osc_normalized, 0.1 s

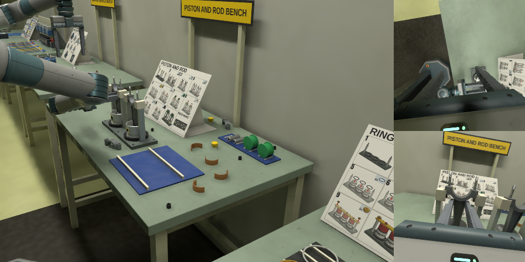R 638 195 153, 100 2 0, 2 -100 0, 35. L 501 380 328, 0 0 -100, 100 3 0, 100. Base. Camera 134 -1268 604, 50 78 -38, 84 -54 1

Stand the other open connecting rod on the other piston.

[0.000, 0.000, -0.015, 0.000, 0.000, 0.000, 0.61, 0.000, 0.000, 0.000, 0.000, 0.000, 0.000, -0.56, 0.000, 0.000, 0.000]
